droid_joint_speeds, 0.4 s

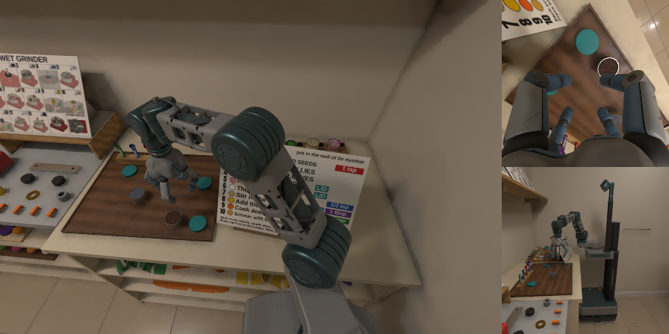R joints -18 -43 31 79 0 70 -33, 433 447 986, 0 1 -100, -9 100 1, 74, tips 0 -46 158, 47 0 157, 0 47 157, -46 0 158. Torso joints 595. Base. Head 5 48. Camera 18 170 1566, 67 6 -74, 9 -100 0

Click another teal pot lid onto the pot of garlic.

[0.11, -0.20, -0.19, 0.51, 0.01, -0.32, 0.58, 0.73, 0.000, 0.030, -0.007, -0.036, 0.000, -0.007, 0.000, -0.036, -0.007, 0.041, 0.000, -0.009, 0.000, 0.000, 0.000, 0.000, 0.00, 0.00]
